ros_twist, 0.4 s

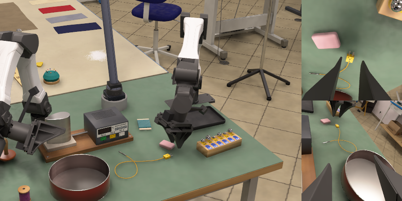R 322 -283 140, 39 87 -31, 85 -20 50, 75. L 382 83 48, 2 -32 -95, 98 21 -5, 34. Camera 1617 -569 956, -80 36 -48, 39 92 3

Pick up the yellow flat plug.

right_twist: {linear: {x: 0.000, y: 0.000, z: 0.000}, angular: {x: 0.00, y: 0.00, z: 0.00}}
right_gripper: {position: 0.075}
left_twist: {linear: {x: 0.000, y: -0.023, z: -0.008}, angular: {x: -0.13, y: -0.07, z: -0.01}}
left_gripper: {position: 0.034}
